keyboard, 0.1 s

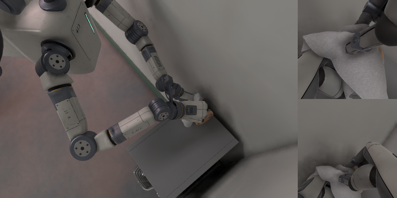R 148 736 270, 28 90 32, 96 -24 -16, 0, tips 17 36 125, 16 55 126, 6 45 63, -10 43 56, -22 42 51. L 163 839 255, 24 64 -73, -96 7 -26, 22, tips 15 -21 124, 15 -72 126, 6 -45 63, -10 -43 56, -22 -41 51. Camera 855, -7 92 39, 100 7 0

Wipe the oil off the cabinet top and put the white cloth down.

R> d5 f2 w4 k3 q3 l1 L> x15
